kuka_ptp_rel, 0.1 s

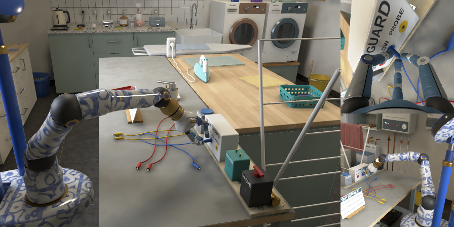R joints 56 41 81 96 -67 43 -140, 674 -4 70, 67 6 -74, -74 -4 -68, 15, tips 0 -19 147, 10 12 146, -10 8 146. Torso joints 332. Base. Camera 389 -1007 634, 14 90 -41, 99 -15 2

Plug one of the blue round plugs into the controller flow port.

PTP_REL {A1 2.20, A2 -1.07, A3 1.60, A4 1.66, A5 0.10, A6 -0.88, A7 0.70}
GRIP(19.7)
SET_thumb({thumb_x 0.0, thumb_y 2.1, thumb_z 0.0})
SET_index({index_x 1.4, index_y -0.4, index_z 0.2})
SET_middle({middle_x -1.5, middle_y 1.1, middle_z -0.7})
SET_torso({t1 -1.6})
